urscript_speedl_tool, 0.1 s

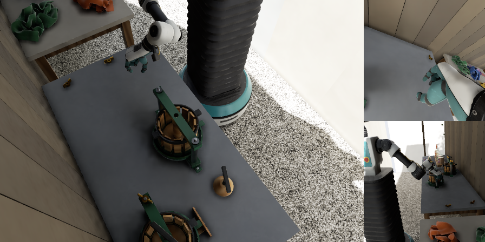R -203 940 771, -7 100 -3, -100 -7 -5, 21, tips 15 22 125, 15 71 125, 6 44 74, -10 40 66, -21 39 60. Base. Camera 1104, -1 87 48, 100 1 0

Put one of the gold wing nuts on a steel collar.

speedl(in_tool([-0.117, 0.111, 0.079, -0.04, -0.06, 0.63]), a=5)
rq_move(209)
set_thumb([0.001, 0.018, -0.002])
set_index([0.003, -0.026, -0.002])
set_middle([0.000, 0.000, 0.000])
set_ring([0.000, 0.000, 0.000])
set_little([0.000, 0.000, 0.000])
set_base([0.000, 0.000, 0.00])
